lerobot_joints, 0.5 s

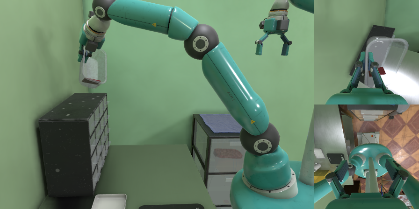R joints -57 24 59 -12 113 54, 302 35 508, 0 0 -100, 0 -100 0, 96. L joints 70 10 50 25 62 -64, 317 751 491, 63 44 -64, 34 -90 -28, 5. Torso joints 556. Camera -507 580 540, 96 -12 -26, -12 -99 2
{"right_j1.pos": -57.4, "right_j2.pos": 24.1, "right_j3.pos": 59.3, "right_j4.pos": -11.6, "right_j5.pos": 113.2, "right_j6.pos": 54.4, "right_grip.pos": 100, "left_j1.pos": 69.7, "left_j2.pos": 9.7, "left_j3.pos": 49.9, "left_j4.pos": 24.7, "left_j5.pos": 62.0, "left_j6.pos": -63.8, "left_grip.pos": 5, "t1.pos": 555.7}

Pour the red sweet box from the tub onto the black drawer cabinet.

{"right_j1.pos": -57.4, "right_j2.pos": 24.1, "right_j3.pos": 59.3, "right_j4.pos": -11.6, "right_j5.pos": 113.3, "right_j6.pos": 54.4, "right_grip.pos": 100, "left_j1.pos": 60.2, "left_j2.pos": 17.4, "left_j3.pos": 40.2, "left_j4.pos": -8.7, "left_j5.pos": 56.7, "left_j6.pos": -40.4, "left_grip.pos": 0, "t1.pos": 555.7}
